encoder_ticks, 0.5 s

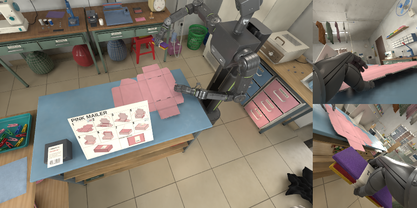R joints 65 97 -86 102 127 -34 -55, 426 -444 900, 11 8 -99, 81 57 13, 51, tips 13 5 105, 18 68 106, 4 69 105, -10 68 102, -23 70 92. L joints -16 13 -13 118 69 -18 -30, 450 64 863, 52 -67 -54, -72 0 -70, 37, tips 13 -11 104, 18 -61 105, 2 -60 105, -11 -63 102, -23 -67 91. Torso joints 705. Base. Camera 894 706 1777, -22 -49 -84, -95 31 6
2786,3154,1064,3212,3492,1662,1417,51,13,5,105,18,68,106,4,69,105,-10,68,102,-23,70,92,1866,2200,1905,3385,2833,1848,1704,37,13,-11,104,18,-61,105,2,-60,105,-11,-63,102,-23,-67,91,705,0,0,2048

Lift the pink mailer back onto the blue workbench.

2787,3154,1064,3211,3492,1662,1417,36,13,23,104,17,58,104,4,65,104,-10,64,101,-23,70,92,1783,2177,1947,3473,2762,1791,1771,38,13,-15,104,18,-64,105,3,-64,105,-11,-65,102,-23,-66,92,705,0,0,2048
